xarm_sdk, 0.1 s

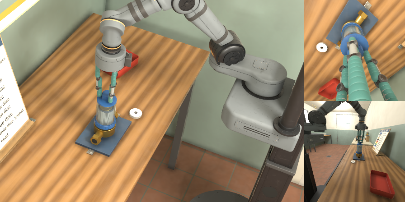R 553 241 202, 0 0 -100, 18 98 0, 40. Camera 17 1475 1394, 21 -71 -67, -92 -38 12
arm.set_servo_cartesian([552.9, 240.9, 202.1, -179.9, 0.1, 169.4])
arm.set_gripper_position(269)

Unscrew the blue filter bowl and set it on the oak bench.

arm.set_servo_cartesian([552.9, 240.9, 202.1, -179.9, 0.1, 146.9])
arm.set_gripper_position(308)
